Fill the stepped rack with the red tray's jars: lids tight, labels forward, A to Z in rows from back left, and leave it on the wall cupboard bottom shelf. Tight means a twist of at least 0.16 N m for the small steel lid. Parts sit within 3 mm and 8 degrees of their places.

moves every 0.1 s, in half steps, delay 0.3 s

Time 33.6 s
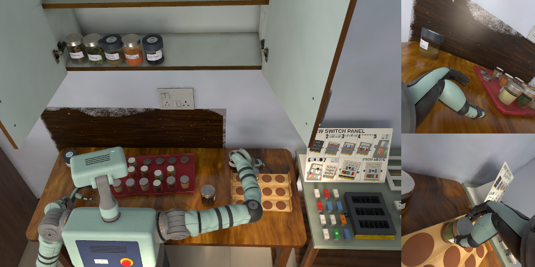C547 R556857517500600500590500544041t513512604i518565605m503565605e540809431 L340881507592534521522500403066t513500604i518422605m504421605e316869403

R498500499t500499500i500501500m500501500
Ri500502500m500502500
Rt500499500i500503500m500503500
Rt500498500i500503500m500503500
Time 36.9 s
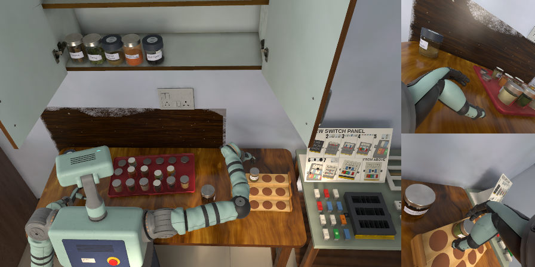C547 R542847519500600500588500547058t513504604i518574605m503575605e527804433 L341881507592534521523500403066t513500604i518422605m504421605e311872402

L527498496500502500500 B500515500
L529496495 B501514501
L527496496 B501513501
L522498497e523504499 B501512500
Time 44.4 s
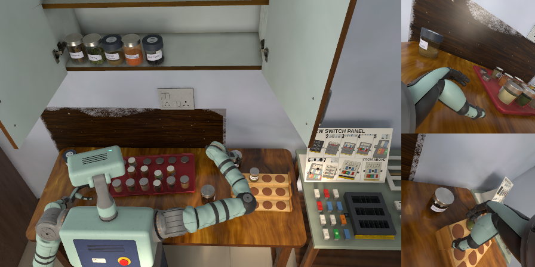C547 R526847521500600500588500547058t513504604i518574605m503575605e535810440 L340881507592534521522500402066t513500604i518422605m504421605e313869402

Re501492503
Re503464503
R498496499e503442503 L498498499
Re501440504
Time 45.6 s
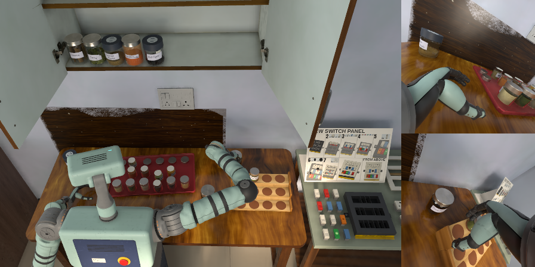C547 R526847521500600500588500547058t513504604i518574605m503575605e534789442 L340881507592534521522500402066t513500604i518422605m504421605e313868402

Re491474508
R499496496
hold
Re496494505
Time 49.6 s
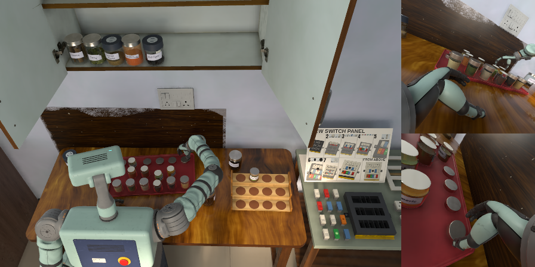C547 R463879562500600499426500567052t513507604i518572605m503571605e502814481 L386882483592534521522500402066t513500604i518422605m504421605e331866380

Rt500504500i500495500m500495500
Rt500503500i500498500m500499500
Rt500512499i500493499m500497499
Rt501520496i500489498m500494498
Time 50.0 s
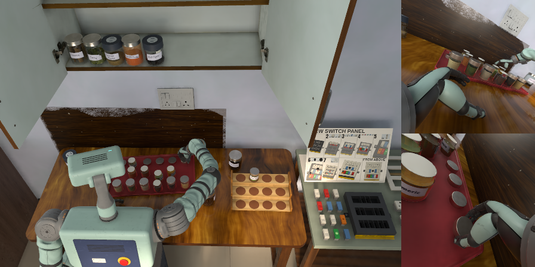C547 R463885562500600500426500567043t513511605i518567606m503566606e500819481 L385882483592534521522500402066t513500604i518422605m504421605e331866380

Rt501522495i500487497m500493498
Rt502523495i499485497m501491498
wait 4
R501496498
hold
hold
hold
R499478497
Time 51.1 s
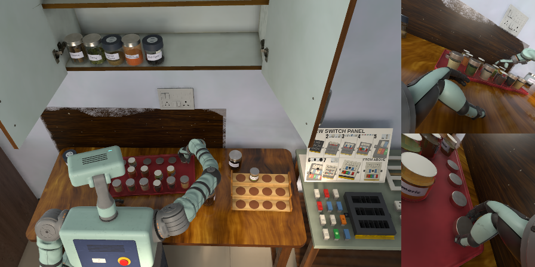C547 R463885562500600500426500567040t513513604i518565605m504565605e500819481 L385882483592534521522500402066t513500604i518422605m504421605e331866380

R499456497500498500500e510472501
R499426496500492500500e514456502
R496406492500484500500
R484416478500458500500
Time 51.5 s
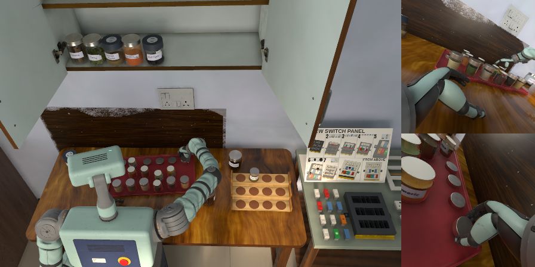C547 R463882562500600500426500567040t513513604i518565605m504565605e501818481 L386882483592534521522500402066t513500604i518422605m504421605e331866380

R471436461500430500500
R463460448500418500500
R455478439497416501500
R452486434497416501500e468500519
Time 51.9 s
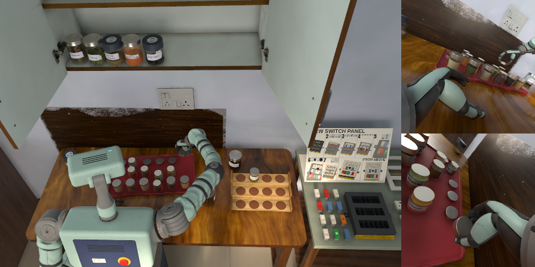C547 R462866559500600500416500554040t513513604i518565605m504565605e504809481 L386882483592534521522500402066t513500604i518422605m504421605e331866380

R452488434498418499500
R456488441498428499500
R463490452498442499500
R480494470500466500500
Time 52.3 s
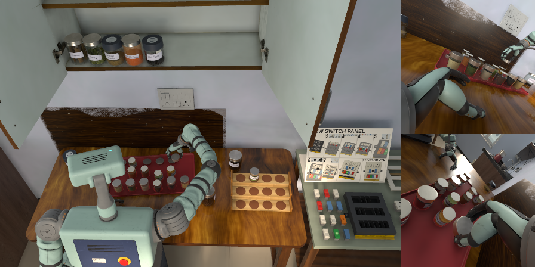C547 R452860545500600501401500487040t513513604i518565605m504565605e500809483 L386882483592534521522500402066t513500604i518422605m504421605e331866380

hold
R499498496497498501500 L501496498
hold
hold
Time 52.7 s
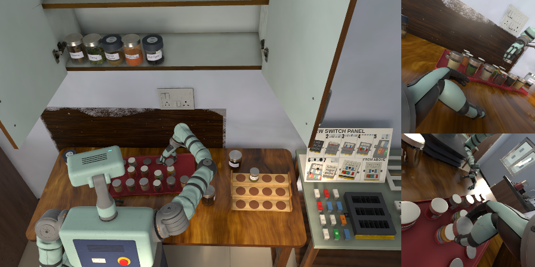C547 R446859537500600501411501454040t513513604i518565605m504565605e496809485 L385882483592534521522500402066t513500604i518422605m504421605e331866380

R499516497500474500500e465518511
R499536497500448500500e432534520
R499546497501452498500e431538517
R497546497501468498500
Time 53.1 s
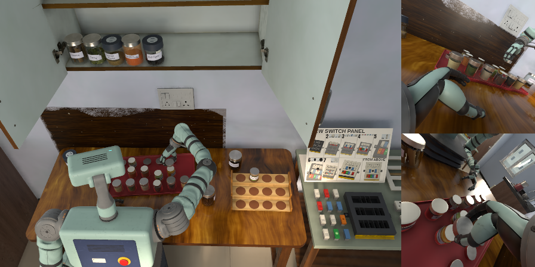C547 R446860537500600500413500451040t513513604i518565605m504565605e495809486 L386882483592534521522500402066t513500604i518422605m504421605e331866380

R499536496501484498500
R501524496501498498500
R501512498500520500500
R499504497500544500500
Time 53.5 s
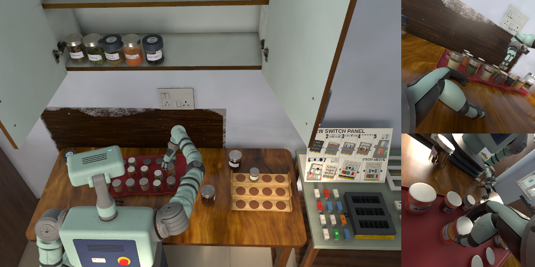C547 R445870537500600499432499427040t513513604i518565605m504565605e483816489 L385882483592534521522500402066t513500604i518422605m504421605e331866380

R501504498500564500500
R501504498502578501500
R503504499500586500500
R503504499499586502500e573504457
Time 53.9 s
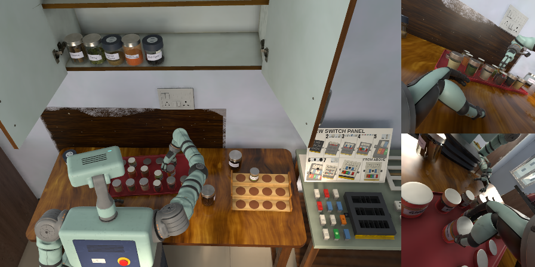C547 R445872537500600500421500438040t513513604i518565605m504565605e486819487 L385882482592534521522500402066t513500604i518422605m504421605e331866380

R503504499502586501500
R503504499502586501500
R503504499499586502500
R503504497499586502500
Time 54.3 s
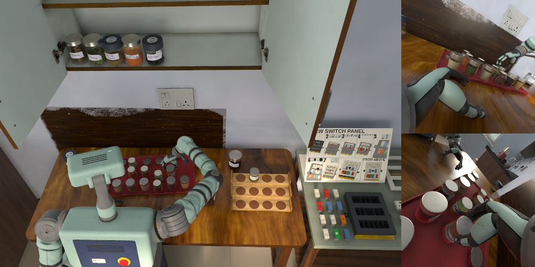C547 R445872537501600500400501504040t513513604i518565605m504565605e503820478 L385882483592534521522500402066t513500604i518422605m504421605e331866380

R501504496500586500500
R499504496500586500500
R499504496500584500500
R499504497502586501500
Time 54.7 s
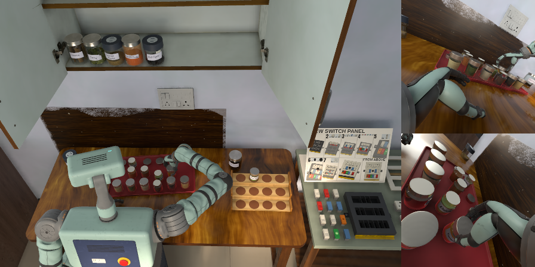C547 R446872537501600499423501564040t513513604i518565605m504565605e513816472 L385882483592534521522500402066t513500604i518422605m504421605e331866380

R501504498502586501500
R501504498500586500500
R501504498500586500500
R499504497501586498500
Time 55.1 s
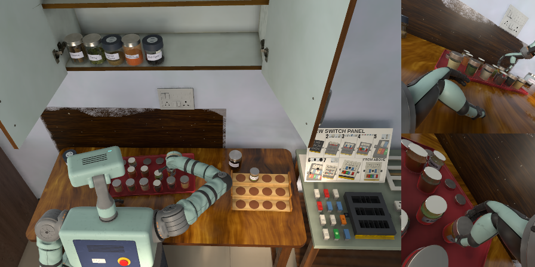C547 R445872537500600499470501595040t513513604i518565605m504565605e512817472 L385882483592534521522500402066t513500604i518422605m504421605e331866380

R499504497501586498500
R499502497501580498500
R499502497501550498500
hold
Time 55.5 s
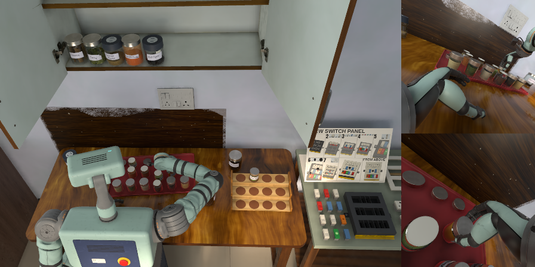C547 R446872537499600500534500594040t513513604i518565605m504565605e503821478 L385882483592534521522500402066t513500604i518422605m504421605e331866380

hold
hold
R501486498498498499500t504527493i500483497m500491498
R501466498498490499500t504528492
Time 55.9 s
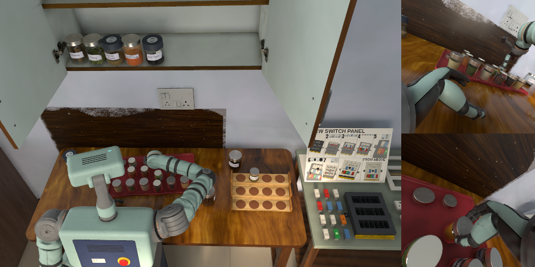C547 R446873538500600500567500575040t513513604i518565605m504565605e495823482 L385882483592534521522500402066t513500604i518422605m504421605e331866380

R499438497500466500500m500490498
R499420496502444501500i499482496
R498416493499430502500i499481496
R491420489499422502500
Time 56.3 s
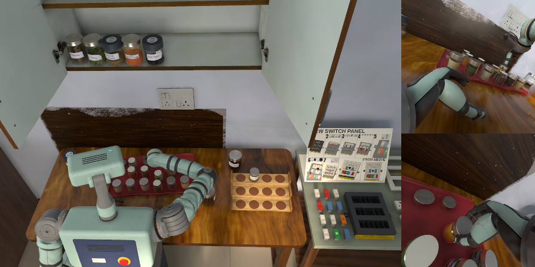C547 R446868538500600499561500579039t514514604i519566605m503565605e496821482 L385882483592534521522500402066t513500604i518422605m504421605e331866380

R473440474500418500500
R455462458500418500500
R445478448499420502500
R442490445499420502500
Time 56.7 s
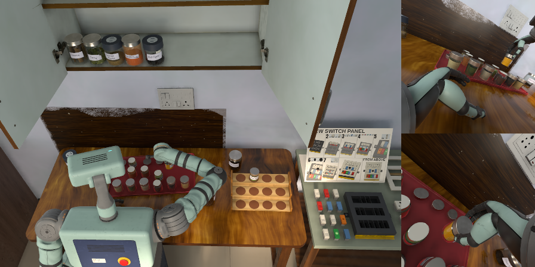C547 R445852536500600500518500598039t515514604i519566605m503565606e506814478 L385882483592534521522500402066t513500604i518422605m504421605e331866380

R440496445500418500500
R440498445497418501500t501527493
R440498445497420501500
R440498445499420502500
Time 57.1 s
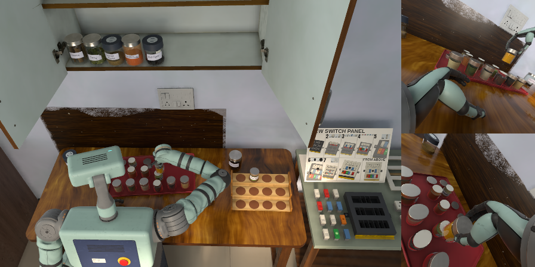C547 R434847526501600500457500591039t515514604i519566605m503565606e511814475 L385882483592534521522500402066t513500604i518422605m504421605e331866380

R441498443499418502500
R441496443497418501500
R440496445497420501500
R438498444497420501500e435518531
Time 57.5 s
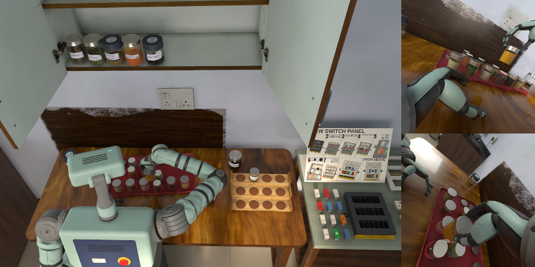C547 R419848513501600501409500542039t514514604i519566605m503565606e508817476 L386882483592534521522500402066t513500604i518422605m504421605e331866380

R438498444498418499500e426516532
R440496445500420500500
R441496443500420500500
R443498443500420500500
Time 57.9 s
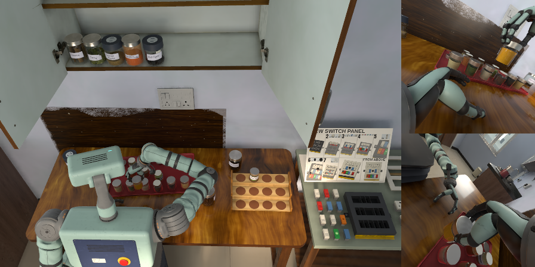C547 R408848502500600500401500489039t514514604i519566605m503565606e497820482 L386882483592534521522500402066t513500604i518422605m504421605e331866380

R444508446498420499500
R449520451498420499500 L501498498t500497500i500503500m500503500
R467542466499422502500 Lt500495500i500505500m500505500
R485564482501422503500t500527492 Lt500495500i500505500m500505500
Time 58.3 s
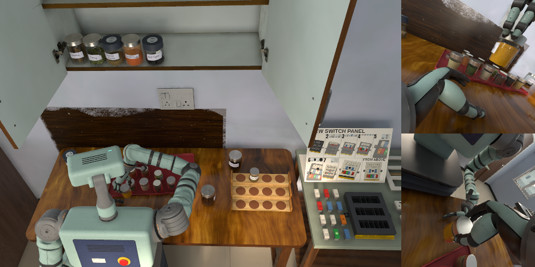C547 R393848489500600500432501427039t514514604i519566605m503565606e478820489 L385882483592534521522500402066t513500604i518422605m504421605e331866380

R494576492502426501500 Lt500495500i500505500m500505500
R499576496500434500500 Lt500495500i500505500m500505500
R503562499500458500500 Lt500495500i500505500m500505500
R503544499503482499500 Lt500495500i500505500m500505500
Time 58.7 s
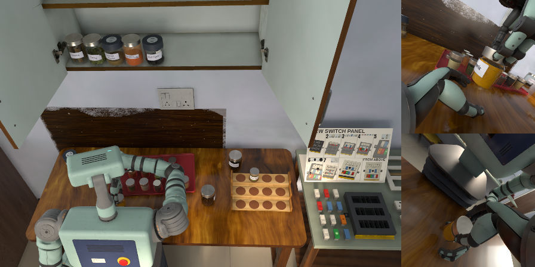C547 R386860482500600500486499401039t513514604i519566605m503565606e458822490 L385882483592534521522500402057t513496604i518427605m504426605e331866380

R503522497 Lt500495500i500505500m500505500
R503504497502500501500 Lt500501500i500505500m500505500
Li500505500m500505500
Rt503528493 Lt501495500i500502500m500501500
